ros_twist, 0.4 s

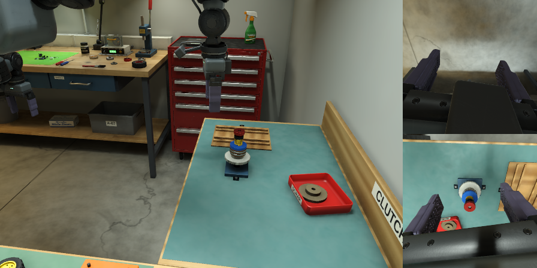R 150 -554 223, 0 0 -100, 93 37 0, 94. L 267 287 33, 0 0 -100, 0 -100 0, 94. Base. Camera -609 -759 522, 85 27 -46, 30 -95 0

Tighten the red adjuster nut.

finished: true
